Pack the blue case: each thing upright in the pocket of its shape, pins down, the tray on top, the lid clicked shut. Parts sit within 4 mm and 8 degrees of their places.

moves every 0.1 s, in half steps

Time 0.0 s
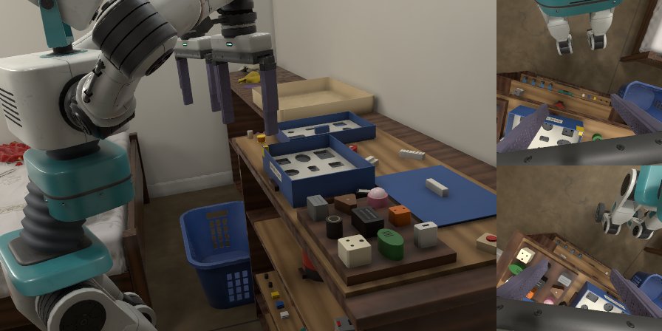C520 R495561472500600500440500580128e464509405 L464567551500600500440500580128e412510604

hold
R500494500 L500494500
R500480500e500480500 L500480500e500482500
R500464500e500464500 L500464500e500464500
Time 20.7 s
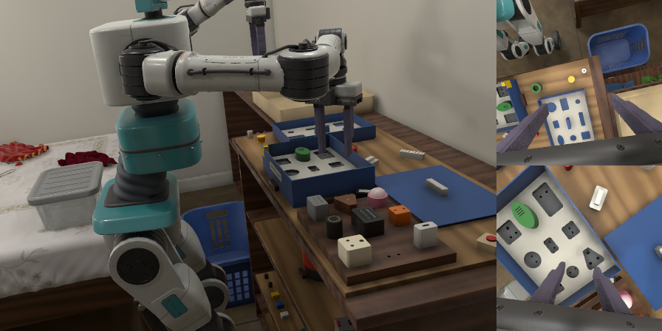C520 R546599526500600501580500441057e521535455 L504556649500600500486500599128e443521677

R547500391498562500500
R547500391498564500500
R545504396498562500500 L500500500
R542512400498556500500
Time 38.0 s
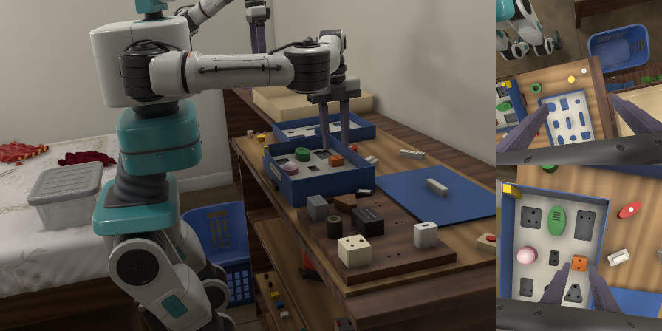C520 R549602549501600500598499522040e525536477 L504556649500600500486500599128e443522677

R500480459500500500515
R500496425502500502500
R501500396504500501516
R502500380504500501500
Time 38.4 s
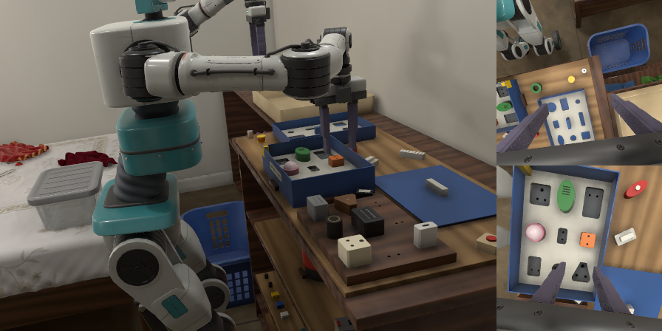C520 R549599531501600503598499522056e523535462 L504556649500600500486500599128e443522677

R501500376505500503500
R501502376
R501502374502502502500
R501500376502502502500
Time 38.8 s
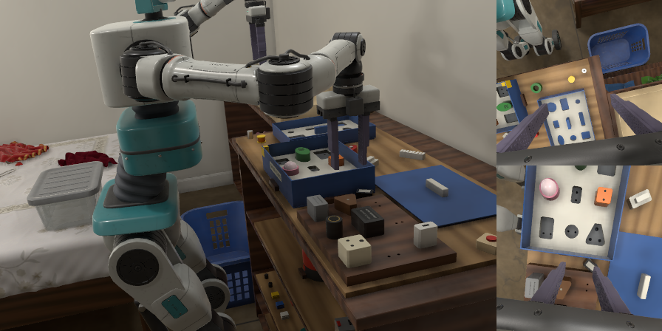C520 R549599503500600506598499521056e512536438 L504556649500600500486500599128e443522677

R501500376503500504500
R501500376503500504500
R501502378504500501500
R502512382e432490444
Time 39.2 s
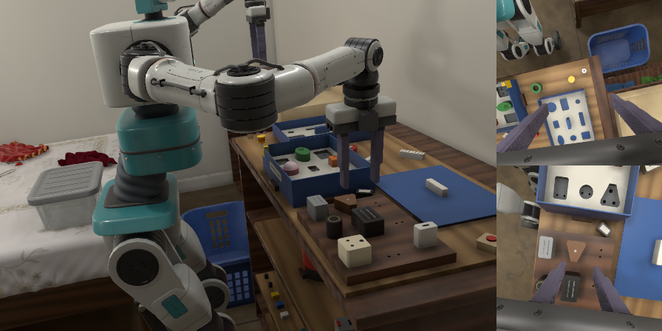C520 R549599477499600509598499521056e497536421 L504556649500600500486500599128e443522677

R501520398502502502500
R500524435
R500522467
R502512487
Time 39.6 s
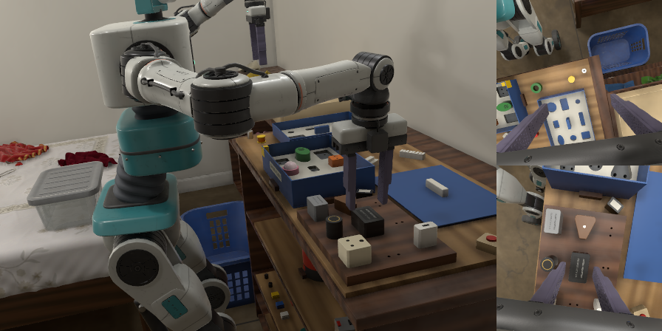C520 R549604464498599511598500520056e488535415 L504556649500600500486500599128e443522677

hold
hold
R500506502500498500500
R500516502500496500500
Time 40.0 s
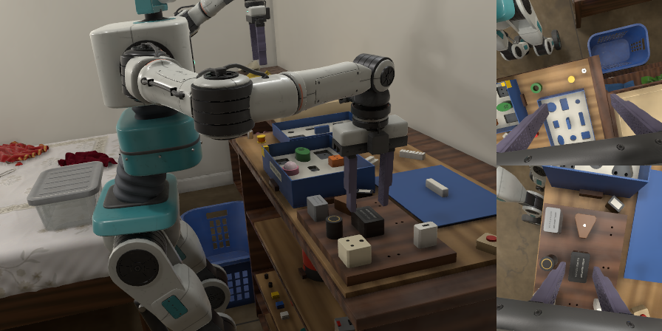C520 R550605464498599510598500521056e488536415 L504556649500600500486500599128e443522677

R500534500
R500544500
R498538500
R500522500500500500460
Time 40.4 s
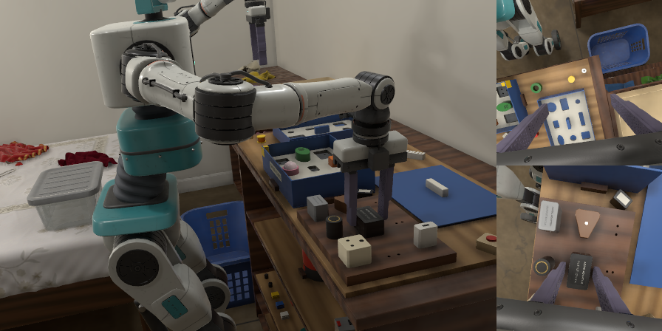C520 R549613464497599510598500522056e489538416 L504556649500600500486500599128e443522677

R500510500500500500460
R500502500500500500460
R500500500500500500460
R500500500500500500490
R500500500500500500490
R500498500500500500490
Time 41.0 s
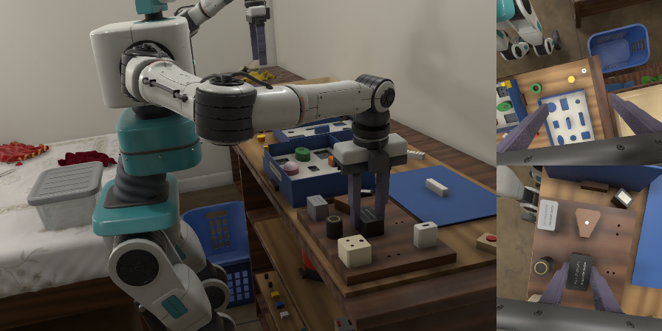C520 R549614464497599510598500522041e489538416 L504556649500600500486500599128e443522677

R500488500
R502470500
R502436500
R498408502
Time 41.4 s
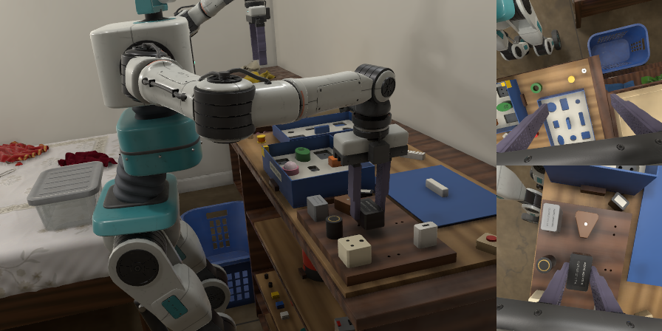C520 R550607464498599510598500522041e489536415 L504556649500600500486500599128e443522677

R497404517
R497420537
R497454572
R495482601500500500500e549492535
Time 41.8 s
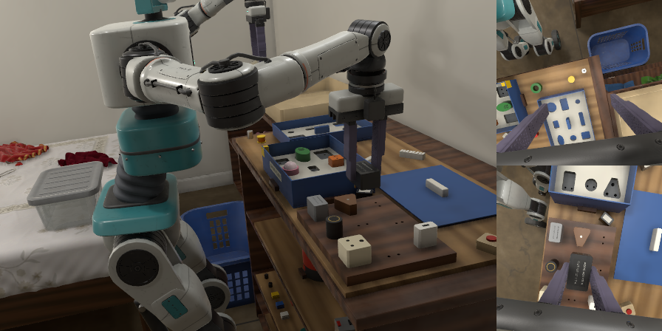C520 R549590472498599510598500522041e493533418 L504556649500600500486500599128e443522677

R494496617e558492546
R493498623
R493500625
R493500625
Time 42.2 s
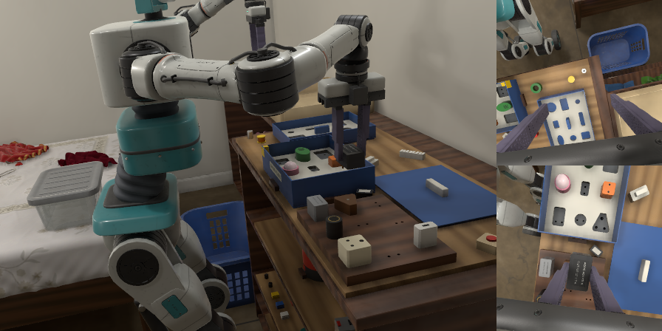C520 R548590499498600510598500522041e507532431 L504556649500600500486500599128e443522677

R493500623
R493500623
R493500623
R493498623
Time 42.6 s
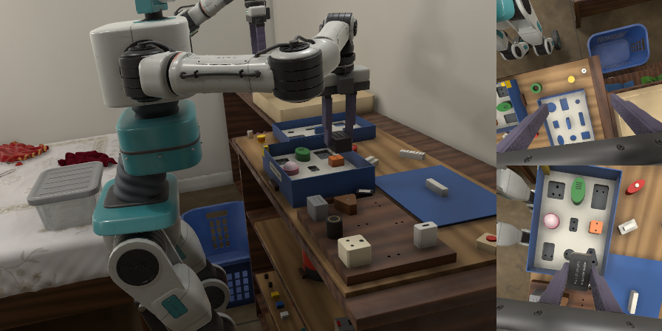C520 R546590526497600510598501522041e519532451 L504556649500600500486500599128e443522677

R493498623
R495500625
R495500625
R494502621
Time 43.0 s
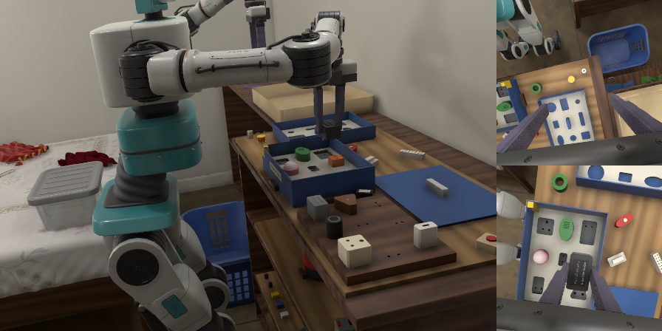C520 R545590553497600509598501522041e525532475 L504556649500600500486500599128e443522677

R493520605
R496540584
R499560549
R501568518
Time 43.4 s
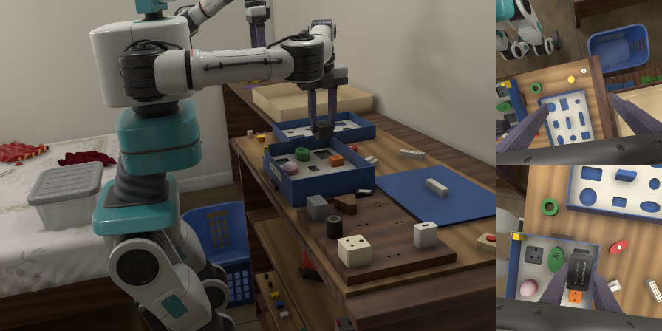C520 R543598571497600509598501522041e524535493 L504556649500600500486500599128e443522677

R502552502
R502528500
R500512498
hold
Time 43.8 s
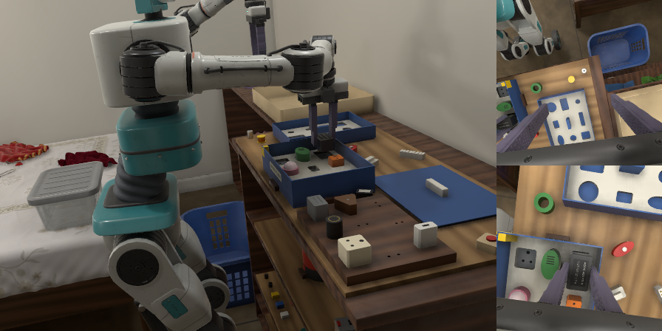C520 R543606572498599510598500522041e524539493 L504556649500600500486500599128e443522677

hold
hold
hold
R502504500
R502508500
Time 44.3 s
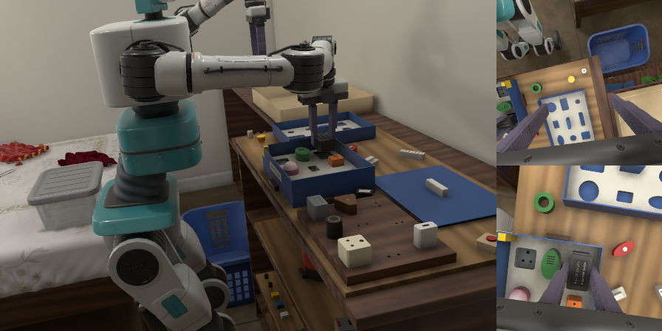C520 R544606572498599510598500522041e524539492 L504556649500600500486500599128e443522677

R500510500
R500510500
R500510500
R500510500
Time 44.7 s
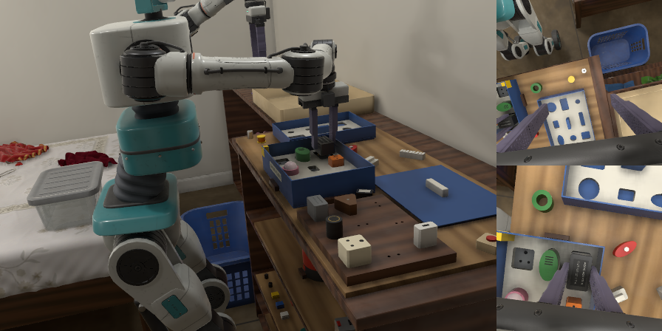C520 R544608572498599510598500522041e524540492 L504556649500600500486500599128e443522677

R500510500
R500512500
R500512500
R500510500
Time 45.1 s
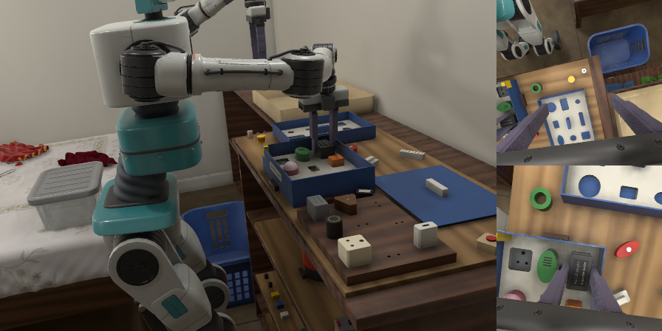C520 R544611572498599510598500522041e524542493 L504556649500600500486500599128e443522677

R500510500
R500510500
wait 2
R500502500500500500510
R500502500500500500507
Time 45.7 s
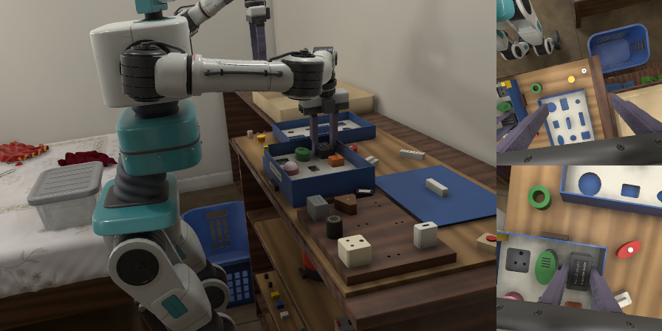C520 R544613572498599510598500522041e524542493 L504556649500600500486500599128e443522677

hold
hold
R500498500
R500486500
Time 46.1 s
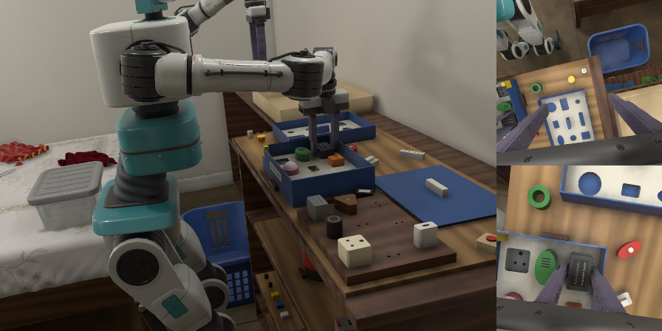C520 R544613572498599510598500522048e524543493 L504556649500600500486500599128e443522677

R500468500
R500444500
R500430498
R499446492
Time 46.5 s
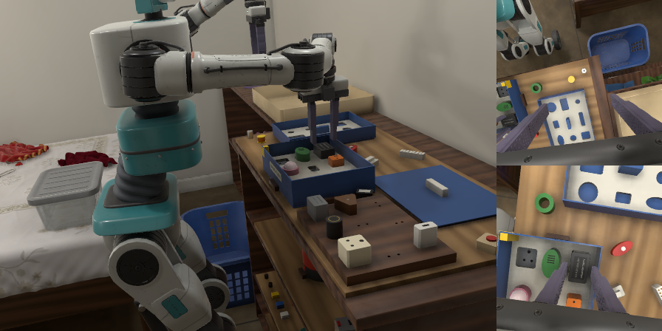C520 R544602571498599511598500522048e524537492 L504556649500600500486500599128e443522677

R498476478
R495492444
R491498410
R489500388
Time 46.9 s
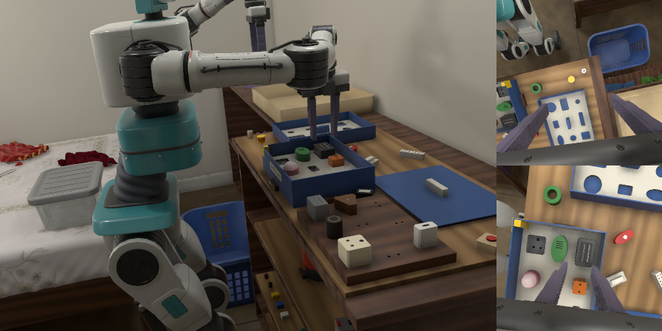C520 R543598560498599511598499522048e525536480 L504556649500600500486500599128e443522677

R487502376
R486502372e475498379
R486502372e465494380
R486500372
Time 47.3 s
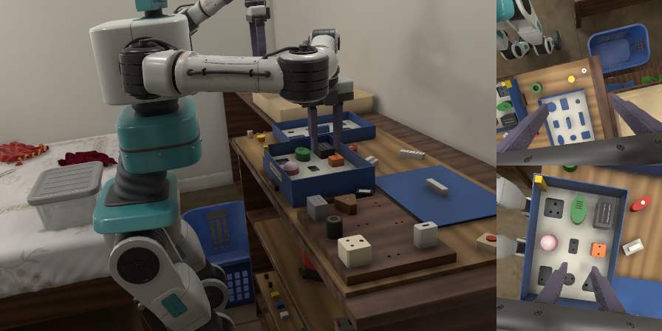C520 R540598537499599511598499522048e520535454 L505556649500600500486500599128e443521677

R488502372
R488498374
R486502372
R486502374
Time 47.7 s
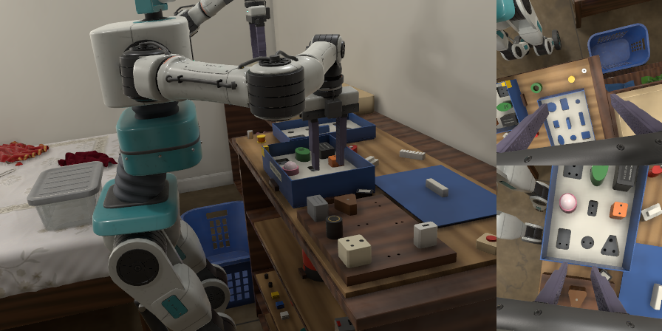C520 R537599505498599511598499522048e506535430 L504556649500600500486500599128e443522677

R486500374
R486500374
R488502374
R490506380
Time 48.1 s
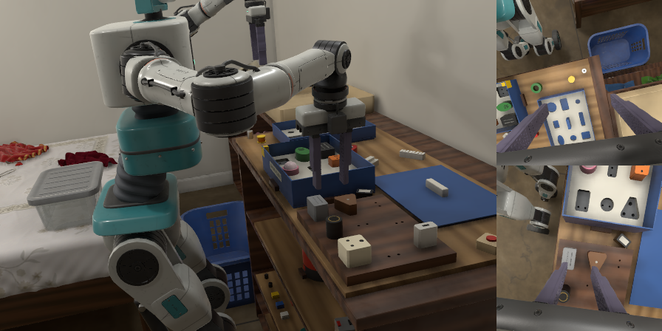C520 R534599482498599511598499522048e486534414 L504556649500600500486500599128e443522677

R490512392
R492518424
R494522456
R499516482
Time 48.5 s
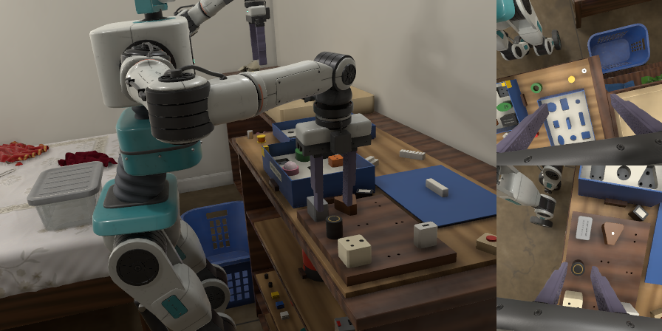C520 R532602461498599511598500522048e474534408 L504556649500600500486500599128e443522677

hold
hold
hold
R500508500
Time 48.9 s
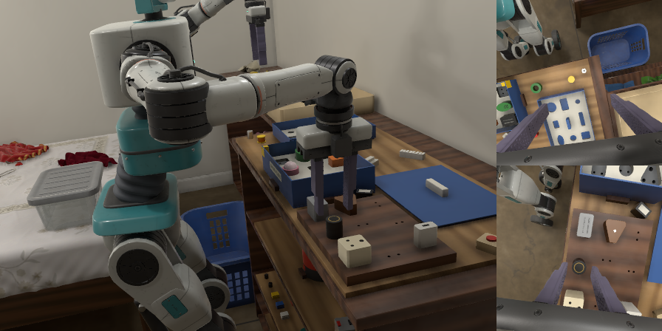C520 R532603460498599510598500522048e474534408 L504556649500600500486500599128e443522677

R500518500
R500536500
R502548500
R500542500
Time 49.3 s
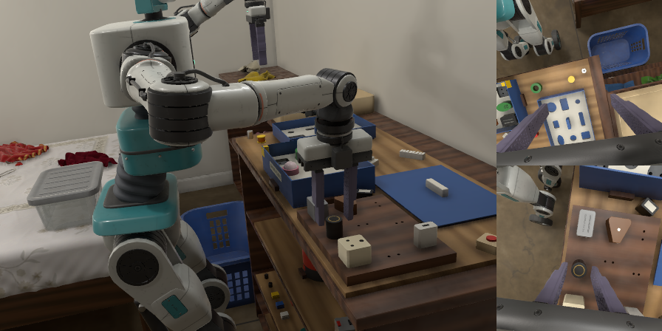C520 R532610460497599510598500522048e474535408 L504556649500600500486500599128e443522677

R500526500
hold
R500502502
hold
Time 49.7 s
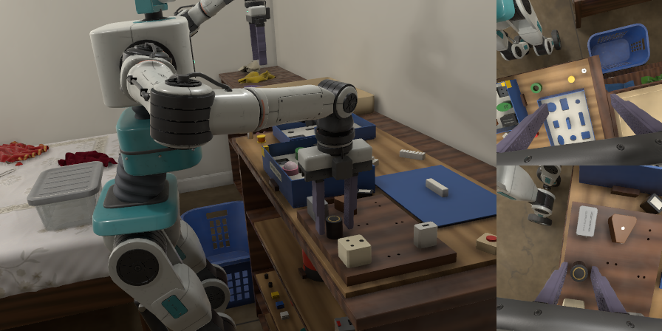C520 R532614460498599510598500522048e475536408 L504556649500600500486500599128e443522677

R500500500500500500460
R500500500500500500460
R500500500500500500460
hold
R500500500500500500460
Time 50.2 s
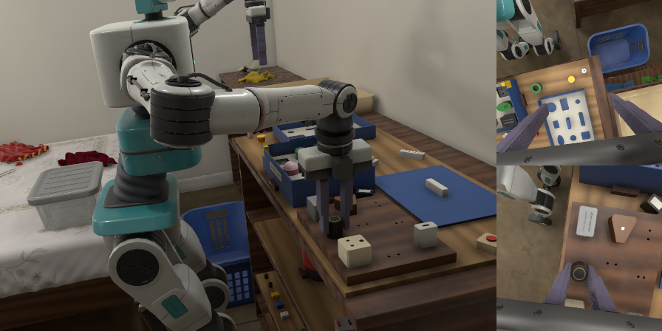C520 R532614460498599510598500522031e475536408 L504556649500600500486500599128e443522677

hold
R500492500
R500480500
R500454500
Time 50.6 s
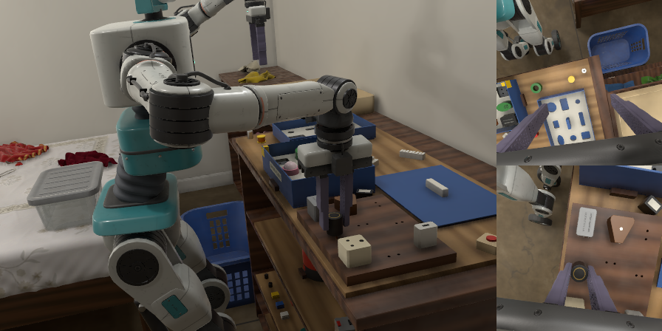C520 R532610460498599510598500522031e474535408 L504556649500600500486500599128e443522677

R500418502
R501410516e511482502
R502426540e532484510
R504454552
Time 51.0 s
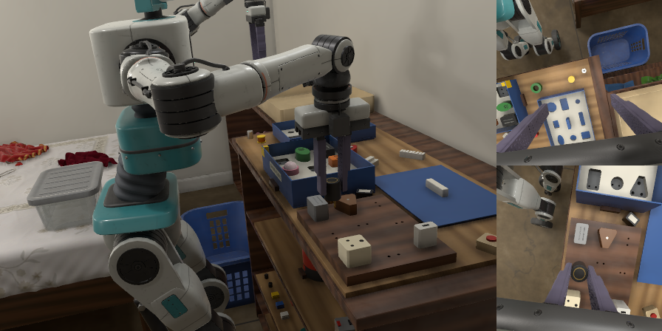C520 R533593466498599510598500522031e477532409 L504556649500600500486500599128e443521677

R505482548
R504496532
hold
hold
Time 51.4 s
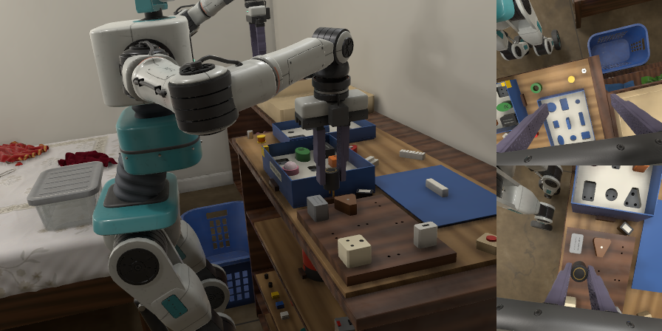C520 R533592471498599510598500522031e482532412 L504556649500600500486500599128e443521677

hold
R500496512500510500500
R503492528500524500500
R507494560500550500500
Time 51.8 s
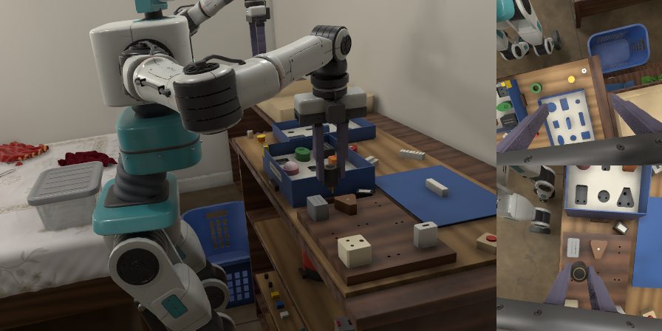C520 R534591476499599510600500508031e484532412 L504556649500600500486500599128e443521677

R509498590500576500500
R510500606500588500500e574498549
R510500608500592498500e576494557
R509500610502594500500e581494572
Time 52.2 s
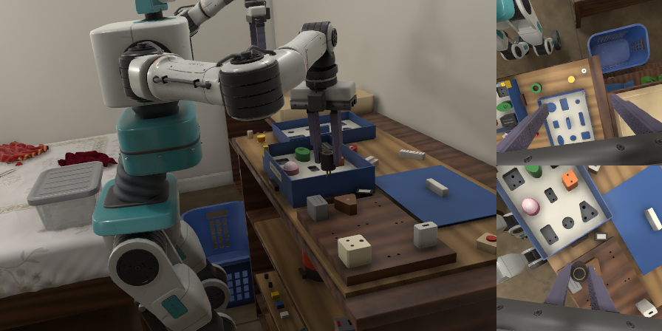C520 R536591495505600508588500453031e499532423 L504556649500600500486500599128e443522677

R509500610502596500500
R510510608502596500500
R509526600502588498500
R505550570502564498500
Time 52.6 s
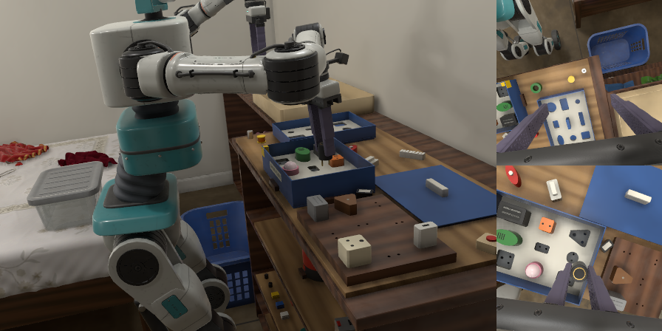C520 R538595521510599503533499406031e515532443 L504556649500600500486500599128e443522677

R503566538502538500500
R501556516502516500500
R501536504
R500516500
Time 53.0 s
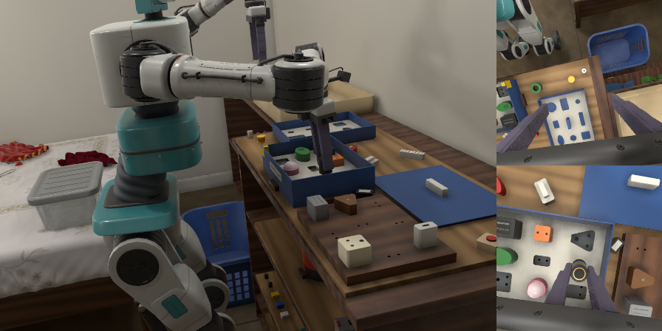C520 R538606524511599502522500402031e518538449 L504556649500600500486500599128e443522677

hold
hold
hold
R500504500
R500508498500502500500
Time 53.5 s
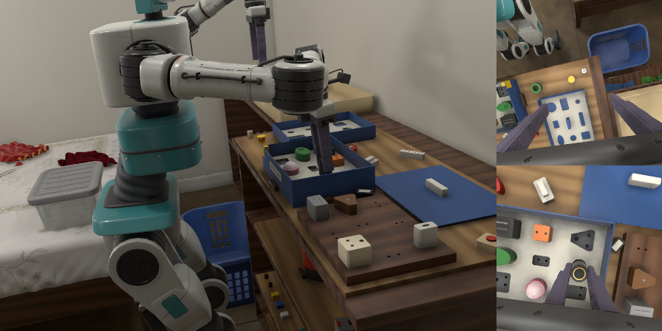C520 R538606524511599502522500402031e518538449 L504556649500600500486500599128e443522677

R500510498
R500508500
R500508500
R500510500
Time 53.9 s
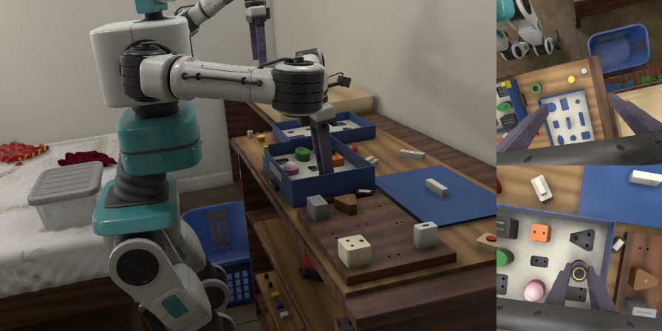C520 R538608524511599502521500402031e518539448 L504556649500600500486500599128e443522677

R500510500
R500510500
R500510500
R500508500
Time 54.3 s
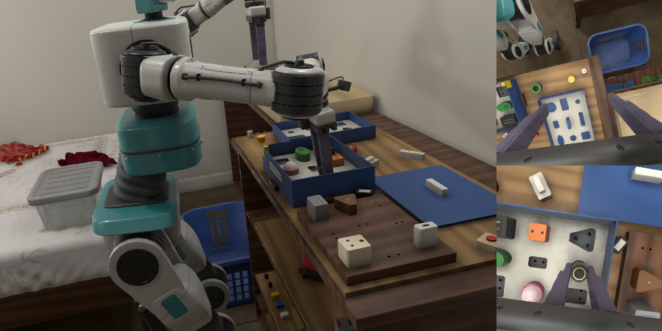C520 R538611524511599502521500402031e518540448 L504556649500600500486500599128e443522677

R500508500
R500510500
R500510500
R500510500
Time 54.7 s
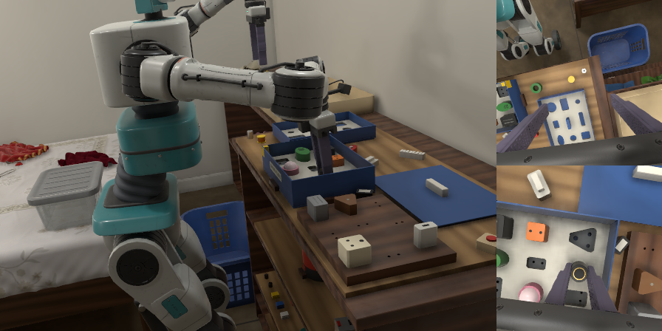C520 R538613524511599502521500402031e518541449 L504556649500600500486500599128e443522677

hold
hold
hold
R500500500
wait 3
R500500500500500500510
R500500500500500500506
hold
hold
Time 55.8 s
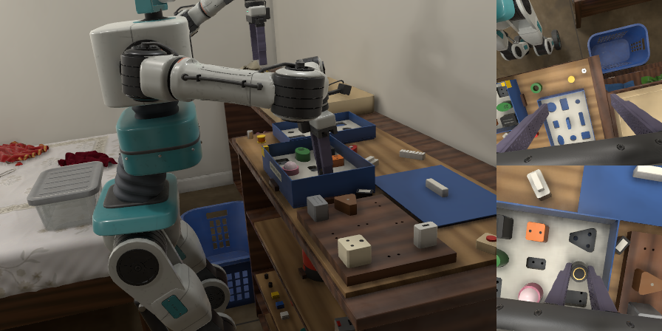C520 R538613524511599502521500402031e518541449 L504556649500600500486500599128e443522677

hold
hold
R500498500
R500488500
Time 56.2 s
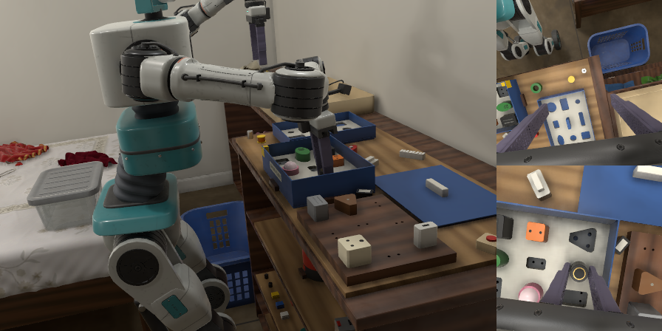C520 R538612524511599502521500402037e518541449 L504556649500600500486500599128e443522677

R498470500
R498444500
R503432493
R512450475
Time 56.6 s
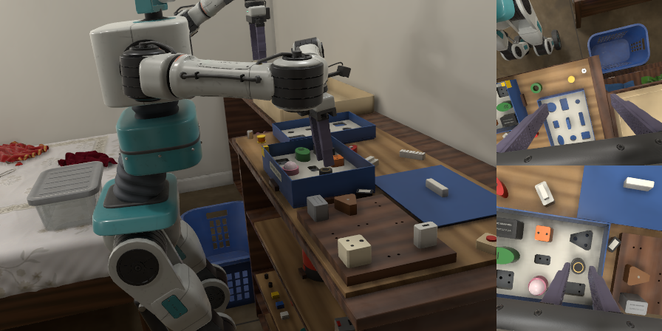C520 R538601523511599503521500402037e518537448 L504556649500600500486500599128e443522677

R522476453498500502500
R532492423499500504500
R542498400499498504500
R546500389499498504500
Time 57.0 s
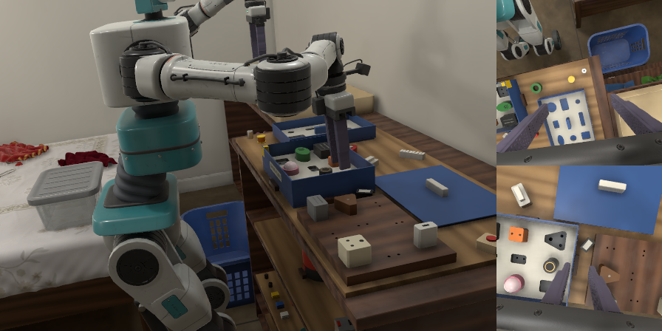C520 R546599505508600502522500403037e511535437 L504556649500600500486500599128e443522677

R548500387499500504500
R548502387499500504500
R548502387499500504500
R548500387499500504500e470488469
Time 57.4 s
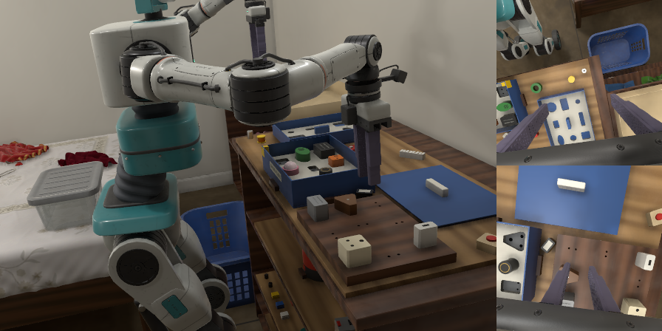C520 R557599480504600502522501402037e502535426 L504556649500600500486500599128e443522677

R548500387497500505500
R548498387496500503500
R546502389498500502500
R545508394498500502500
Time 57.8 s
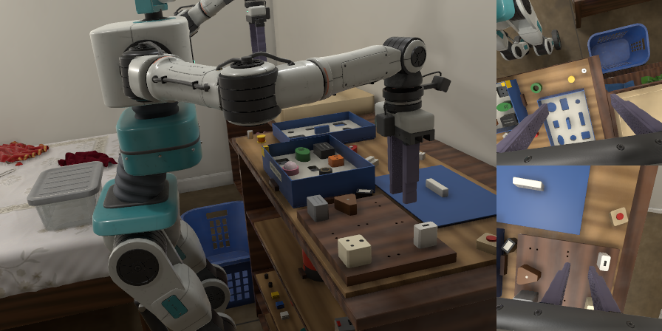C520 R566599459502600501522501402037e498534422 L504556649500600500486500599128e443522677

R540514409496500503500
R525518440
R515520471498498500500
R506512489
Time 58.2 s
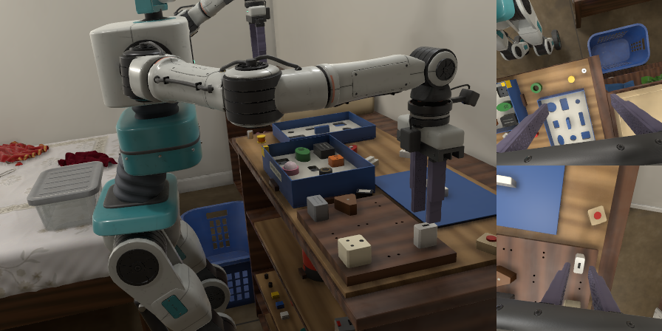C520 R572603444500600501523501403037e500535423 L504556649500600500486500599128e443522677

hold
hold
R500508502
R500520502500502500500
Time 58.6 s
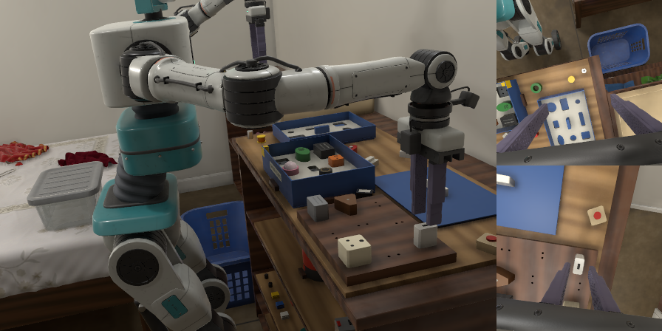C520 R572604444500600500523500403037e500535423 L504556649500600500486500599128e443522677

R500540502
R500552502
R500544500
R500526500500500498463
